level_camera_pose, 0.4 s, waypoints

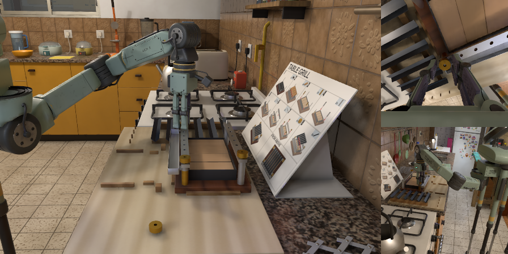R -17 298 887, -1 100 0, -38 -1 -92, 33. Base. Camera 401, 0 34 94, 100 -1 0
R496574472499600500462499408033 B500500500

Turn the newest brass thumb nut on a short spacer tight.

R496575472500600499529500404033
